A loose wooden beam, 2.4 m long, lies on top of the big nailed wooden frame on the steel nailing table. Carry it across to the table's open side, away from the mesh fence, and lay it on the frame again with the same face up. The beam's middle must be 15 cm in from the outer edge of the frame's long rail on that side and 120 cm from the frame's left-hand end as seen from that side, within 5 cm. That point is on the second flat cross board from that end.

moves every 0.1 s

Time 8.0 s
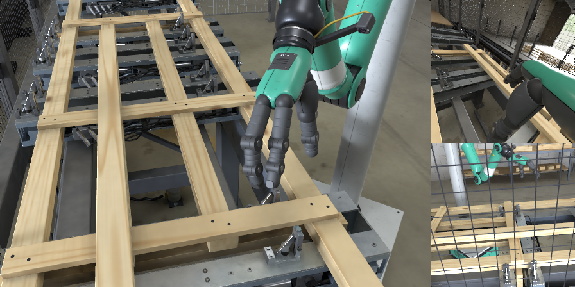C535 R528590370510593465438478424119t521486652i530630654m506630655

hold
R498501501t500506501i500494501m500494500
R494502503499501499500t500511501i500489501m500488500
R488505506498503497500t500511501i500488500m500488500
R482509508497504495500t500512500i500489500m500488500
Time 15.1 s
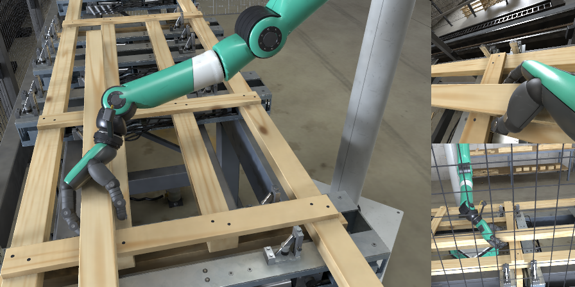C535 R439655404537564433407530477063t521509654i530597654m506587655

Rm500495500
Rm500495500
Rm500495500
Rm500495500
Rm500495500
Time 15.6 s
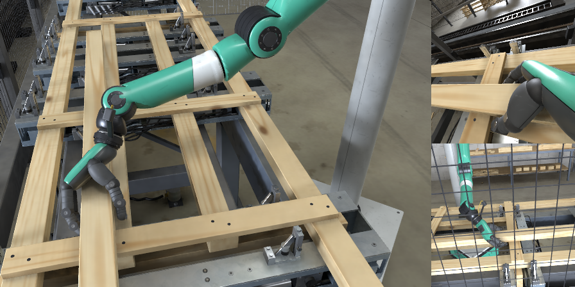C535 R439655404537564433407530477059t521509654i530597654m506579655

Rm500495500
Rm500495500
Rm500495500
Rm500495500
Rm500494500
Rt500505500i500498500m500499499
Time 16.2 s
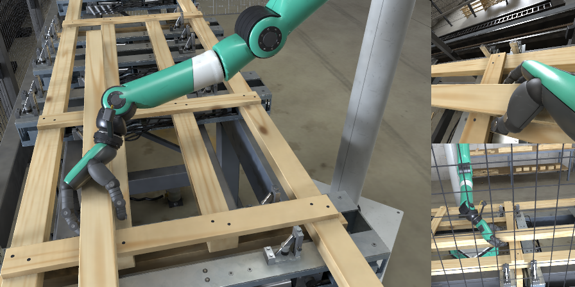C535 R438655404537564432407530477055t521509654i530597654m506572655

Rt501515499i500492499m500496497
Rt502526498i500485498m500493496
Rt502528496i500482497m500490495
hold
Rt501528495i500478496m501485495
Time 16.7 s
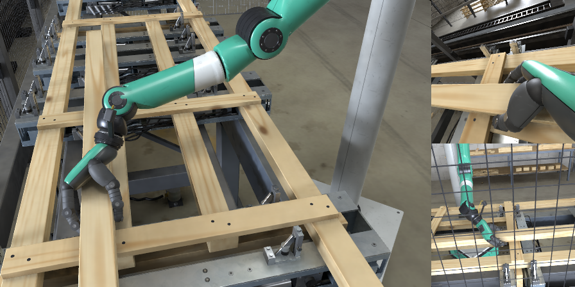C535 R439655403536564433407529478045t522518653i530594654m506571654

R503502501
R504499501498501497500i500479496
R505494501497501497500
R505487501496500497500
R505479501495500497500t503528496m501486494
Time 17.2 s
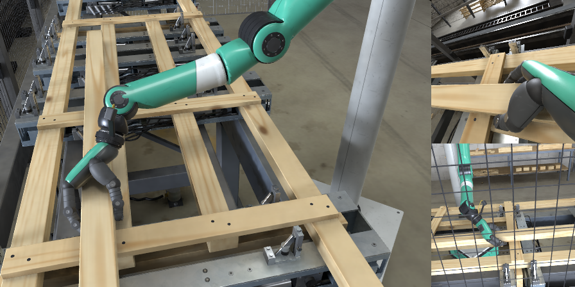C535 R439654404536564432407530479045t519519653i528595655m506574657

R505471500
R504465499495500498500
R503464499494501498500
R499465500493501499500
R497460501
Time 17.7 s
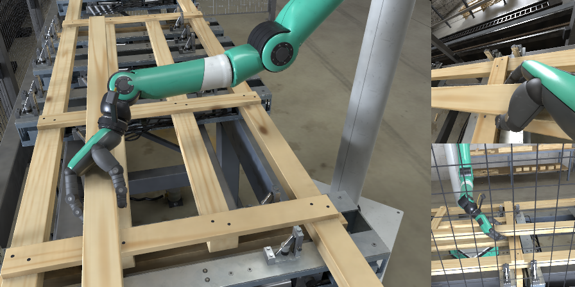C535 R442644404537562431407532479045t517520653i527597655m506574656

R497465501492501499500
R498475501
R499485500
R499487500
hold
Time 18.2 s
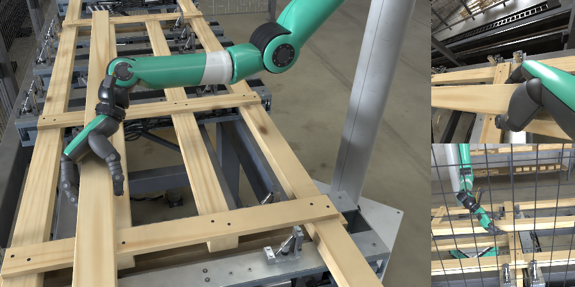C535 R441636404536561430407531480045t517520653i527597655m506574656

R499492501493499499500
hold
R500492502
R503491502
R507492503
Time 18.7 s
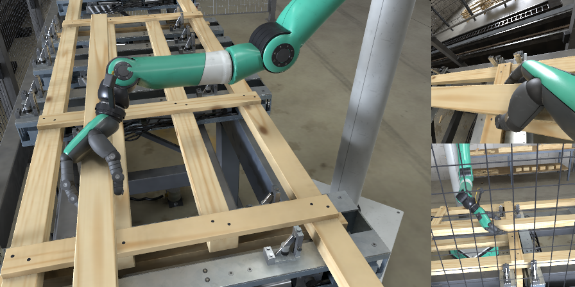C535 R442636404536560429407531479045t517520653i527597655m506574656

R514493504
R522494506
R531494508
R537493509494500498500
R542492510
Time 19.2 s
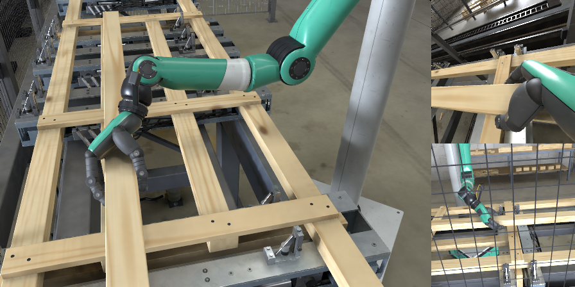C535 R455636408536561429407531480045t517520653i527597655m506574656

R546491511
R549492511
R550493511
R551494512494498497500
R551493512
